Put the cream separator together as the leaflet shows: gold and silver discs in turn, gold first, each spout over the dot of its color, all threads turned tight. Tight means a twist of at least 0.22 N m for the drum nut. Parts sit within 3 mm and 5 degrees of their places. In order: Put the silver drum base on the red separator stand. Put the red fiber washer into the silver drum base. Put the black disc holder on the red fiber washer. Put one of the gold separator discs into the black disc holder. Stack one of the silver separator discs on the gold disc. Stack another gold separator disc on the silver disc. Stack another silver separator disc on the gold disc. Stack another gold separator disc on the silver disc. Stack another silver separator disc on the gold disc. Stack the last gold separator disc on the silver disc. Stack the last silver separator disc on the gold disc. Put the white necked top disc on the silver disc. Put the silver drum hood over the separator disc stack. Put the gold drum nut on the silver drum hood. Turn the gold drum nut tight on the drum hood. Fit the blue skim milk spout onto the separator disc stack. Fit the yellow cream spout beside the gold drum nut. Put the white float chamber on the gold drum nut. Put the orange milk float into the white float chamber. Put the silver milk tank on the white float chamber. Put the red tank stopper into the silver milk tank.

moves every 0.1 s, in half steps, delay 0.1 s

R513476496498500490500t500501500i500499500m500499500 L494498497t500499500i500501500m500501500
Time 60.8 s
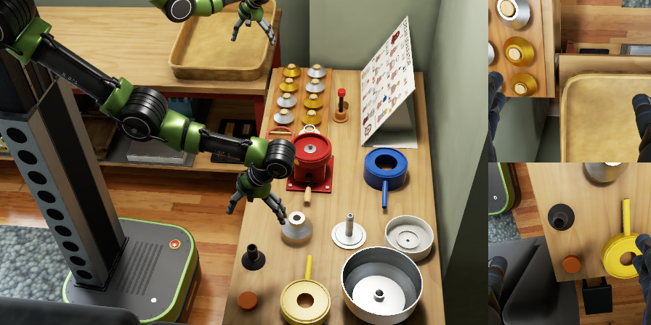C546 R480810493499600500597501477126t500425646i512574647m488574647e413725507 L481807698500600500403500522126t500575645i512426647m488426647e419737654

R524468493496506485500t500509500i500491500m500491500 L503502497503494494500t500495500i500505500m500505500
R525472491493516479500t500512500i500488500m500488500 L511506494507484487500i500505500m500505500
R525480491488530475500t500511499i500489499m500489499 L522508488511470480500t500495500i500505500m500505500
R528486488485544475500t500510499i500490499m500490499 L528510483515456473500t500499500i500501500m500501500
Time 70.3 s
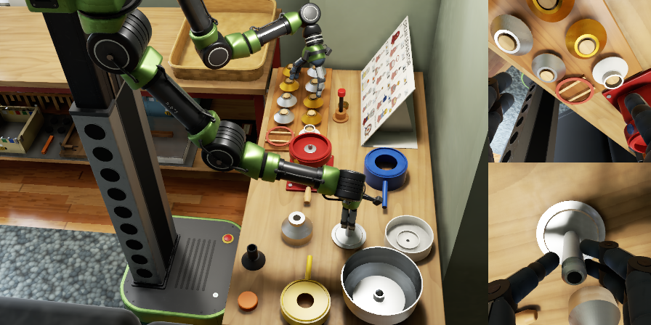C546 R548847513499600499468498405019t500482645i512518646m488518646e459762512 L526824647475595482558500419115t500567645i512434647m488434647e446774639

Rt500505499i500495499m500494499
Rt500511496i500490497m500490497
Rt500516493i500487495m500487495
Rt500515493m500487495
Rt500517493i500486495m500486495
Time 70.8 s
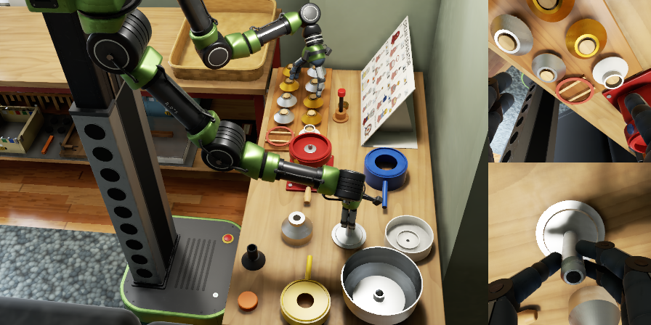C546 R548847513499600499468498405012t500486644i512514645m488515646e458762512 L526824647475595482558500419115t500567645i512434647m488434647e446774639

Rt500517492m500485494
hold
R492498500
Ri500486494
Rt500518492
Rm500485494
hold
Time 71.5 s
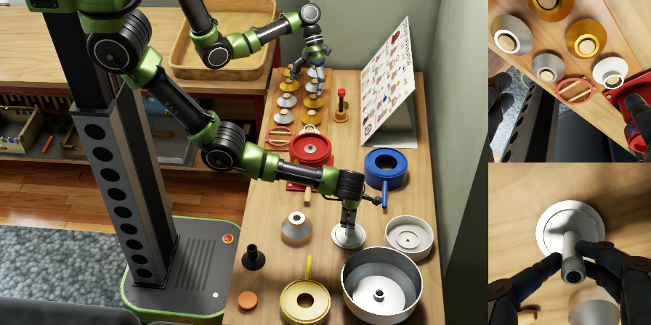C546 R548847513499600498468498405011t500486644i512514645m488514646e458762512 L526824647475595482558500419115t500567645i512434647m488434647e446774639

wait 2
R493494502
R492476509
R489452520
R482426547
R474408573
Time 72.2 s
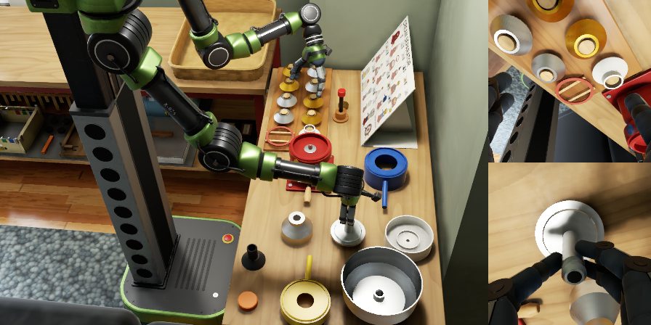C546 R547843515499600498467498405011t500486644i512514645m488515646e456763513 L526824647475595482558500419115t500567645i512434647m488434647e446774639

R465402597
R459402608t500517492
R455406615
R455408618
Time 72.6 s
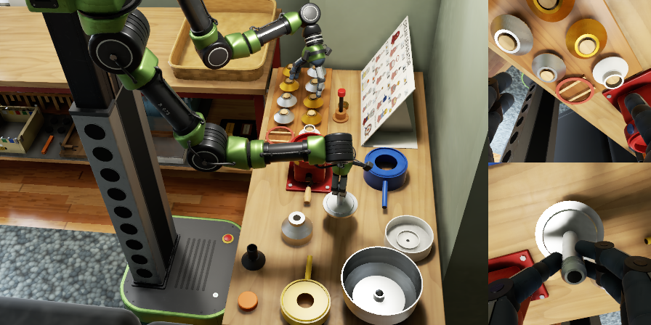C546 R542826531500600498468498405011t500486644i512514645m488515646e447768519 L526824647475595482558500419115t500567645i512434647m488434647e446774639

R455414621
R454418622
R451426628
R450434629
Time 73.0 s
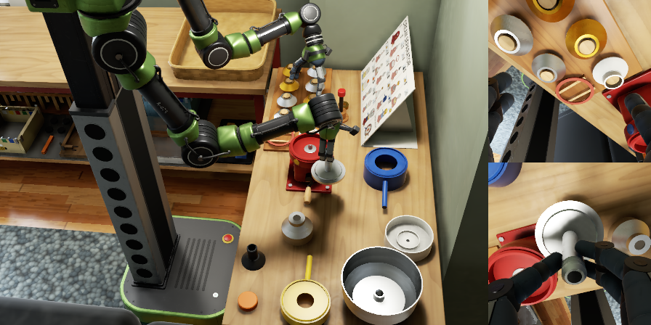C546 R534811552499600498467498405011t500486644i512514645m488515646e441771525 L526824647475595482558500419115t500567645i512434647m488434647e446774639

R450452632
R452476627
R460510598
R474538564
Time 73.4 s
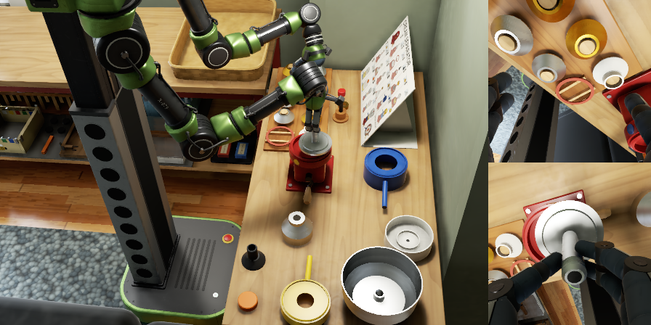C546 R526804574499600498468498405011t500486644i512514645m488515646e439771532 L526824647475595482558500419115t500567645i512434647m488434647e446774639

R485538530
hold
R496506501501500499500
hold
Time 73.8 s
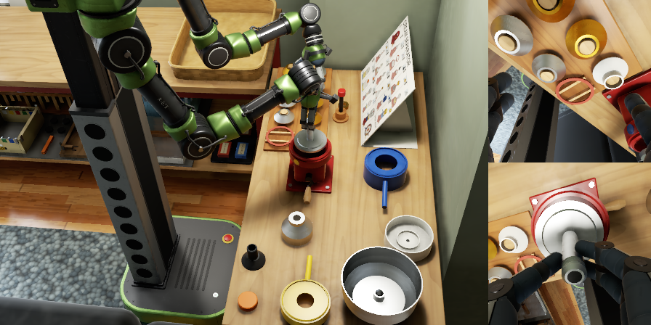C546 R524809580499600498467498405011t500486644i512514645m488515646e437772533 L526824647475595482558500419115t500567645i512434647m488434647e446774639

R496500499
hold
hold
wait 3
R496514499497500500500
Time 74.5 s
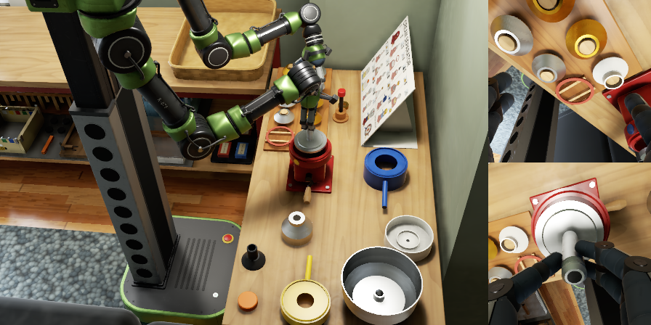C546 R524809580499600499468499405011t500486644i512514645m488515646e437772533 L526824647475595482558500419115t500567645i512434647m488434647e446774639

R496528499496500501500
R496538499
R496538499
R496526499
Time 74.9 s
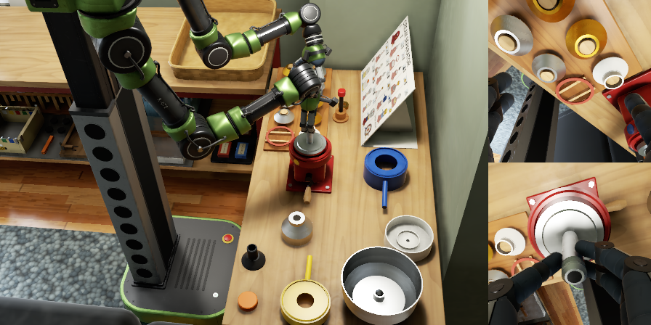C546 R524813580499600497468497405011t500486644i512514645m488515646e436772533 L526824647475595482558500419115t500567645i512434647m488434647e446774639

hold
hold
R496502499
hold
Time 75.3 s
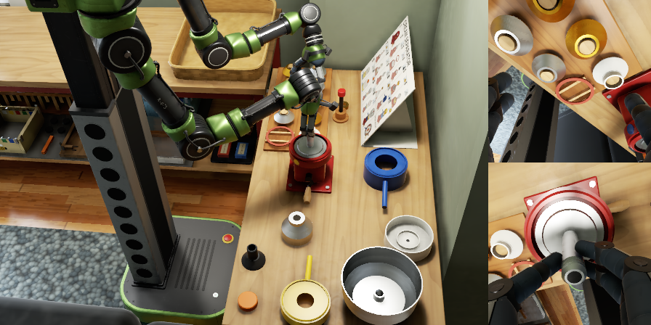C546 R524816580499600497467497406011t500486644i512514645m488514646e436772533 L526824647475595482558500419115t500567645i512434647m488434647e446774639

hold
R496500499t500508497i500493498m500492498 L477514481504502496500
R496500499500502500500t500501500i500499500m500499500 L456532460507504490500
Rt500498500i500501500m500501500 L430552435512506481500
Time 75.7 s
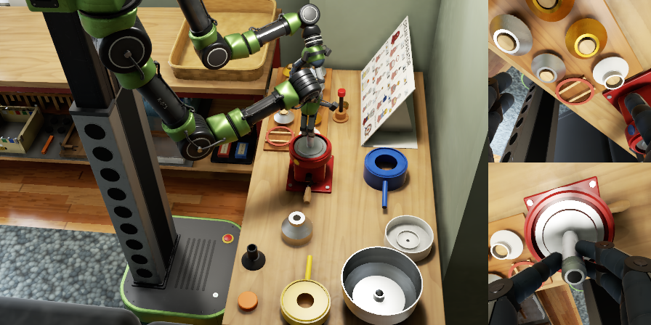C546 R524817580499600497467497406012t500486644i512515646m488515646e436772533 L525825646476596483558501419115t500567645i512434647m488434647e445775639

R496496499500500500500t500497500i500502500m500502500 L412564418517508477500
R493472496t500497500i500504500m500504500 L402574408521508473500
R490444487t500492500i500509500m500509500 L401574407519508471500
R475422457t500480501i500518500m500517500 L413566421515508476500
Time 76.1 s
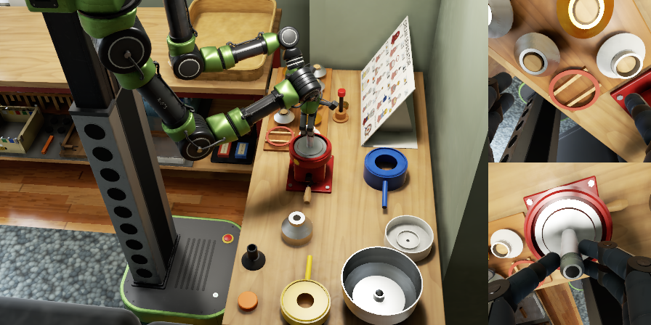C546 R524814580498600497467496406019t500482644i512518646m488518646e436772533 L511836632488599494554502416115t500567645i512434647m488434647e424777630

R455420420500502500500i500516500m500516500 L430552437511506480500
R435446386501504499500t500489501i500511500 L456532462
R422478365t500498500i500503500m500503500 L477516481503502494500
R416510354501506501500t500498500i500503500m500503500
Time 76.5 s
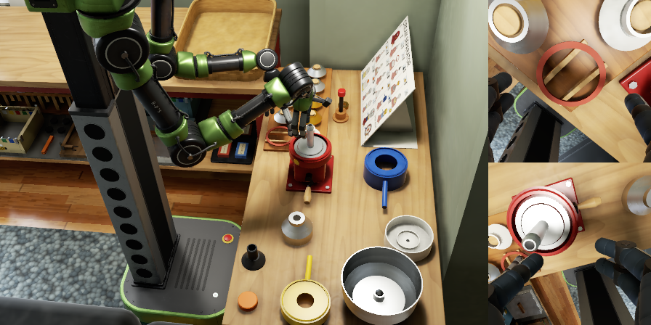C546 R516802566499600498466498406053t500464645i512534646m488534646e431774529 L500844622499600501552502414115t500567645i512434647m488434647e404775628

R414528353501506501500
R416542354
R416552357500504500500
R417558358500504500500
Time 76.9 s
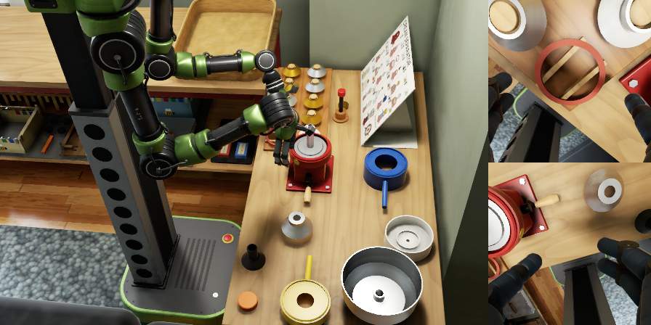C546 R503806541499600499463499407057t500462645i512536646m488536646e413777522 L500844622499600501551502414115t500567645i512434647m488434647e403774628

R417562361500506500500
R419566363
R423568370500504500500
R433562388
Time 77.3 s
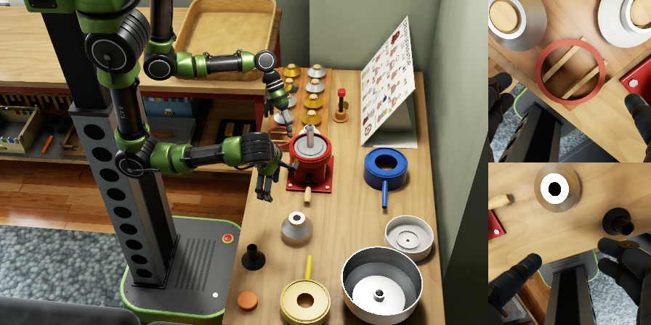C546 R489816517500600500461500408057t500462645i512536646m488536646e398777524 L500844622499600501551501414115t500567645i512434647m488434647e403774628

R445552410500502500500
R465534444
hold
R491508492
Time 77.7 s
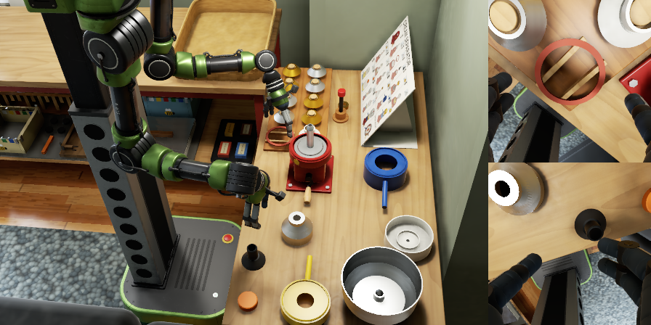C546 R482824503500600501460501408057t500462645i512536646m488536646e395776528 L500844622499600501551501414115t500567645i512434647m488434647e403774628

hold
hold
R497502500
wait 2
R499502501 L499504501
hold
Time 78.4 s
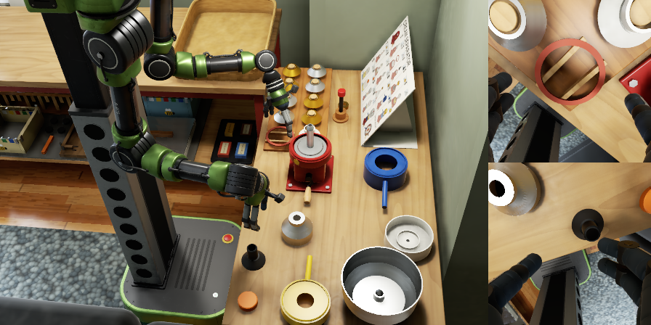C546 R481824503500600500460500408057t500462645i512536646m488536646e395776528 L500844622499600501551502414115t500567645i512434647m488434647e403774628

hold
hold
R497502500 L499516501t500498500i500502500m500502500
L499532501500498500500t500496501
L499552501t500498500
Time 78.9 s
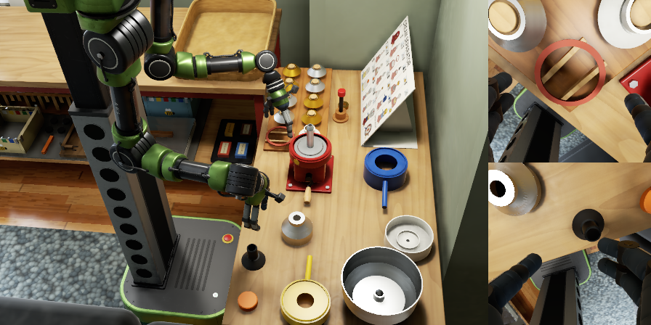C546 R481824503500600500460500408057t500462645i512536646m488536646e395776528 L500845622499600501551502414114t500566645i512435647m488435647e404775628

L497560500t500496501i500501500m500501500
L497560500t500501500
L497552500
L497534500
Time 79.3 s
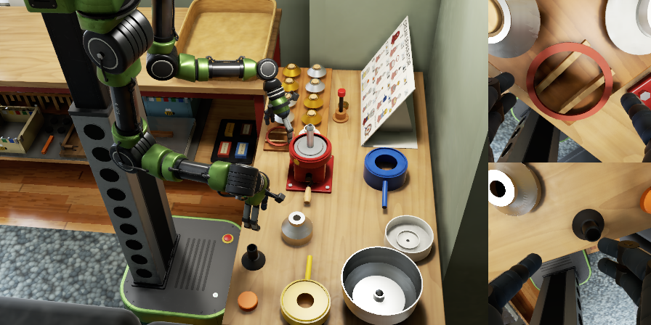C546 R481824503500600500460500408057t500462645i512536646m488536646e395776528 L500854622499600501552502415109t500563646i512437647m488437647e406775629

Lt500497500i500503500m500503500
Lt500495500i500501500m500501500
L499502501t500496500i500502500m500502500
L499502501500502500500i500502500m500502500
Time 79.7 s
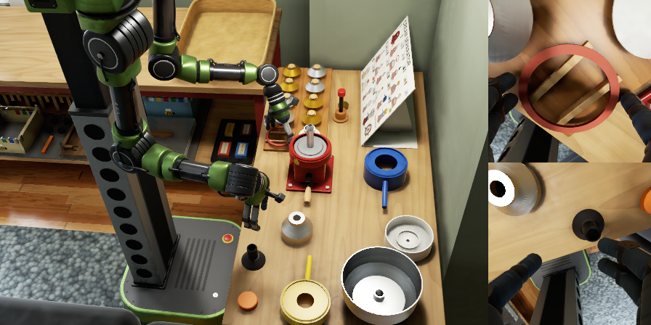C546 R481824503500600500460500408057t500462645i512536646m488536646e395776528 L500858622499600501552502415106t500562646i512439647m488439647e407775629

Lt500496500i500504500m500504500
Li500504500m500504500
Lt500496500i500504500m500504500
Lt500501500i500504500m500504500
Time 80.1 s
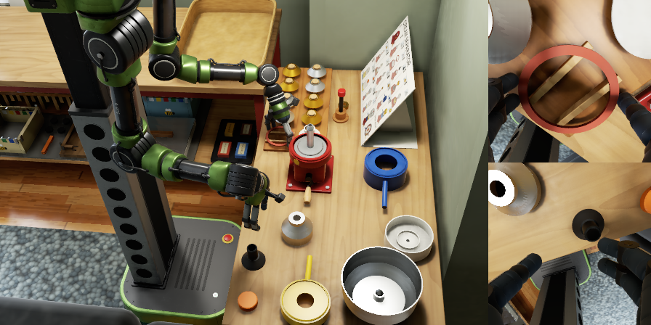C546 R481824503500600500460500408057t500462645i512536646m488536646e395776528 L501859622499600501551502414098t500557646i512442647m488442647e407775629

Lt500498500i500501500m500501500
L497484500t500494501i500503501m500503501
L497456500500498500500t500489501i500505501m500505501
L501418496500496500500m500506501
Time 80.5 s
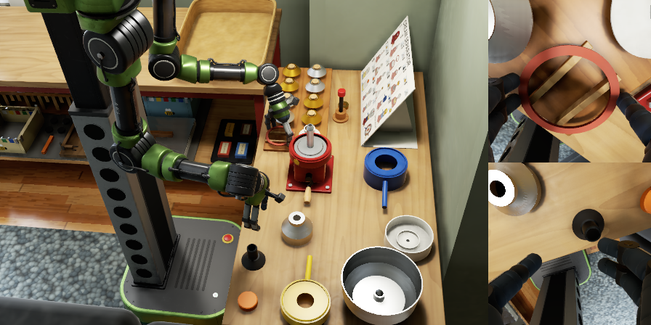C546 R481824503500600500460500408057t500462645i512536646m488536646e395776528 L501857622499600501552502414097t500556646i512443647m488442647e407775629

L504382487500494500500i500507500m500508500
L511358474500492500500
L518348462500490500500m500508501
L527350446500490500500i500507501
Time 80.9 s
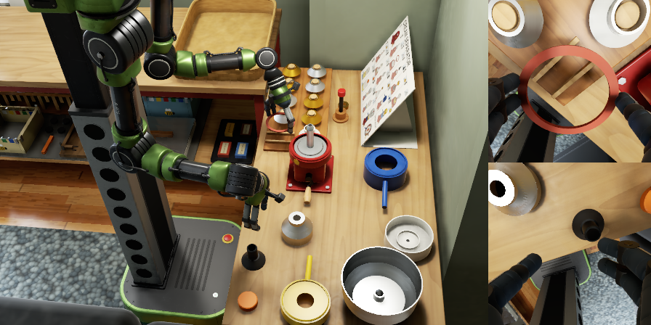C546 R481824503500600500460500408057t500462645i512536646m488536646e395776528 L502837619499600501555502416095t500556646i512443647m488443646e403775629

L539358429500490500500
L548372410500490500500
L555388395500488500500
L563410380499488499500
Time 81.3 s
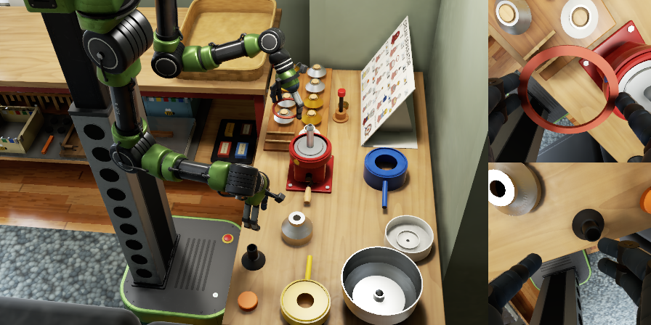C546 R481824503500600500460500408057t500462645i512536646m488536646e395776528 L509813606499600502560502420095t500555646i512443647m488443647e410776632

L567436370497490500500
L562470379497492500500
L549508403499492501500
L532526436
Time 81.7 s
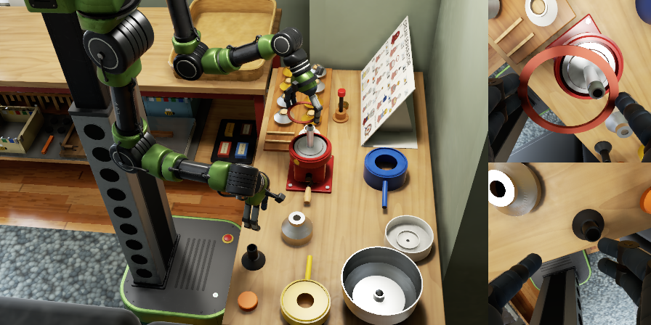C546 R481824503500600500460500408057t500462645i512536646m488536646e395776528 L521803585499600501564502423095t500556646i512443647m488443647e430777629

L514524469
hold
hold
hold
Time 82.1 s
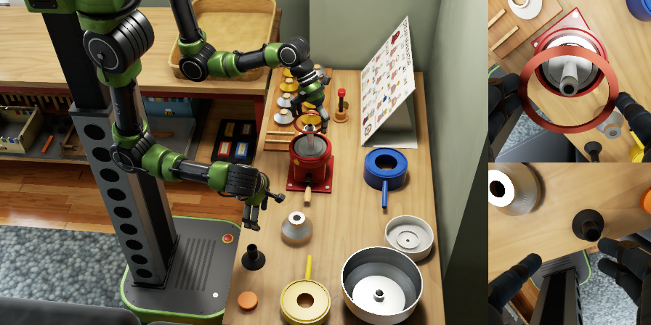C546 R481824503500600500460500408057t500462645i512536646m488536646e395776528 L524806579498600501566502425095t500556646i512443647m488443647e435776626

hold
L499520501
L499540501
L499562501
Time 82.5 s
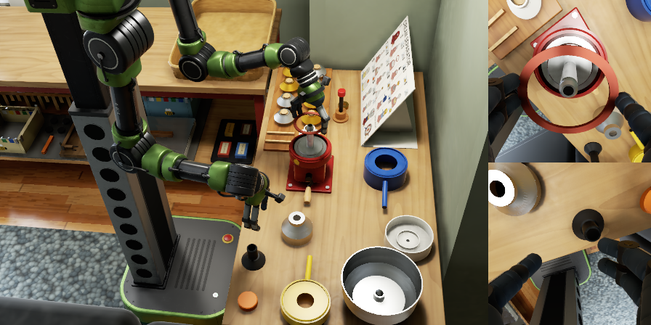C546 R481824503500600500460500408057t500462645i512536646m488536646e395776528 L524807579498600501566502425095t500556646i512443647m488443647e435777626

L499572501499500499500
L499578501
L499580501
L496572501
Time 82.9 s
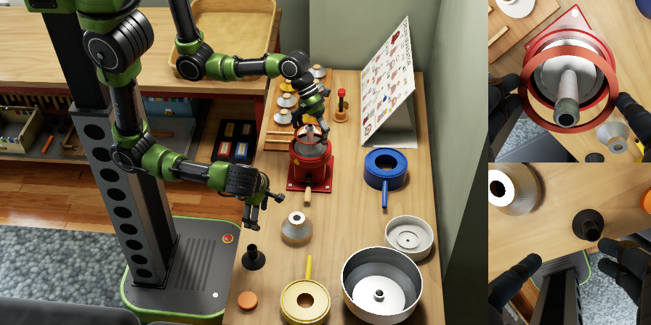C546 R481824503500600500460500408057t500462645i512536646m488536646e395776528 L525819579499600501566501425095t500556646i512443647m488443647e432777627

L496560501
L496538501
hold
L497506500500500500500
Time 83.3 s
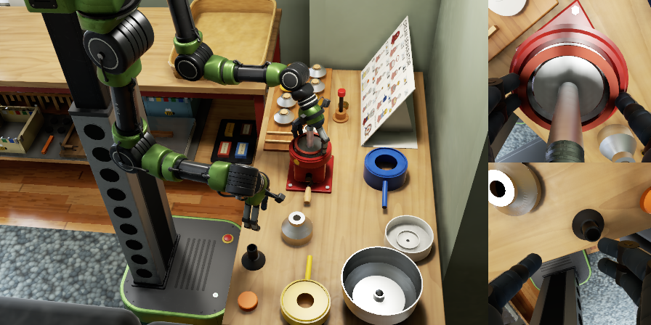C546 R481824503500600500460500408057t500462645i512536646m488536646e395776528 L524829579499600501566501425095t500556646i512443647m488443647e431777628

hold
hold
R484526485499496499500 Lt500494501i500505501m500506501
R470548471497492500500 L497502500500502500500t500498500i500502500m500502500
R458566460499488501500 Lt500501500i500499500m500499500
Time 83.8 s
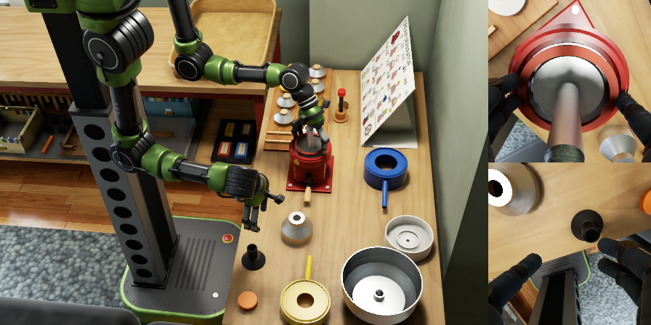C546 R480826502500600500461500408057t500462645i512536646m488536646e395776528 L524829579499600501566501425096t500556646i512443647m488442647e431777628

R460566458499486501500 L497498503500500500500t500502500i500498500m500498500
R471548469 L499482518497496503500t500503500i500497500m500497500
L501464540493492507500t500504500i500496500m500496500
L503462583485484516500t500508500i500493500m500494500
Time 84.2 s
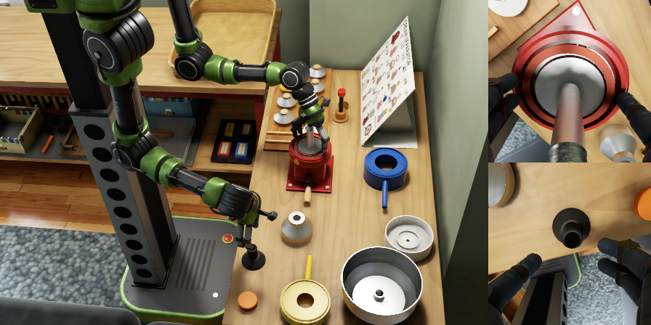C546 R475836495499600499467499406057t500462645i512536646m488536646e396776530 L525827581498600500566501425101t500559646i512440647m488440647e431777628

L505470624479478522500t500507500
L507486654472472526500t500505500
L508494667466470529500t500496500i500504500m500504500
L507502671464468529500t500489500i500512500m500511500
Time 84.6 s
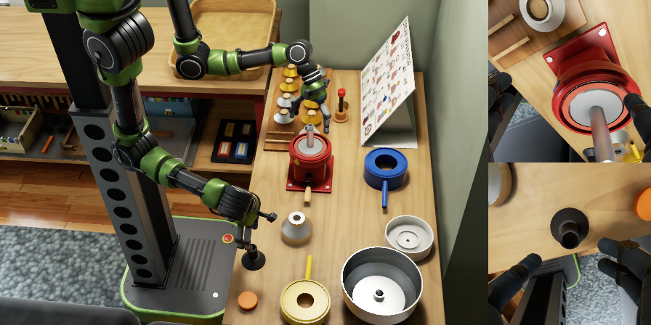C546 R475836495499600499467499406057t500462645i512536646m488536646e396776530 L525822601486598485575501434115t500566646i512434647m488435647e430777630

L505506672462466527500m500511500
L504510671464468523500t500496500i500501500m500501500
L505510664465470522500t500497500i500502500m500503500
L504510643471476516500i500503500m500503500
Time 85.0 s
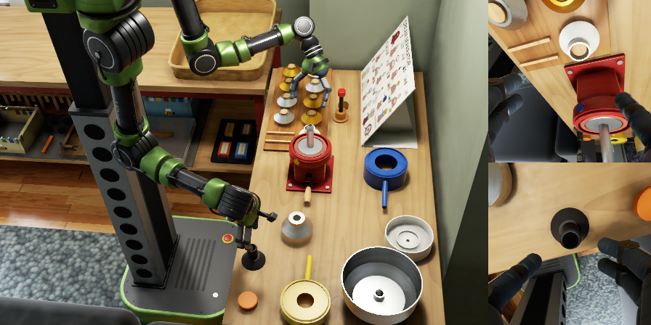C546 R475836495499600499467499406057t500462645i512536646m488536646e396776530 L527823629477589460587500450096t500556646i512443647m488443647e437776634

L503508615478482512500t500497500
L498506571489490506500t500500499i500499500m500499500
Lt500497500i500502500m500502500
L497502509t500498500i500503500m500503500
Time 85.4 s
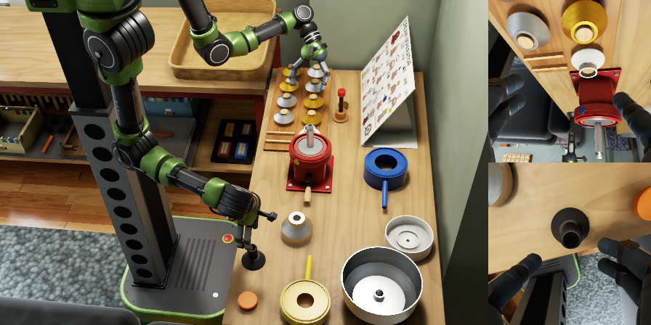C546 R475836495499600499467499406057t500462645i512536646m488536646e396776530 L527824648476581446591500459091t500554646i512446647m488446647e445774642

Lt500497500i500503500m500502500
L499500499500500500500t500499500m500502500
Lt500497500i500502500m500502500
Lt500501500i500501500m500501500
R497512500t500505500i500495500m500495500 Lt500501500
